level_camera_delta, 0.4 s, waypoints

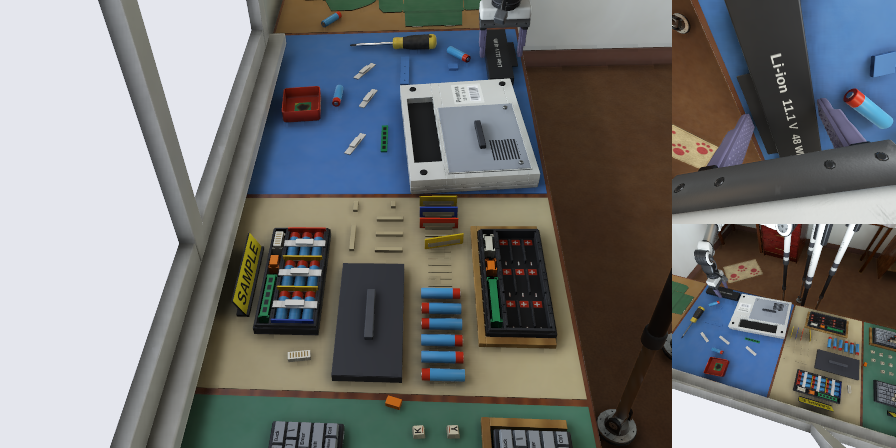R 324 892 1485, 0 100 0, -100 0 8, 76. Base. Camera 1679, -5 69 72, 100 8 0

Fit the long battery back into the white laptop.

R500493500500500500484
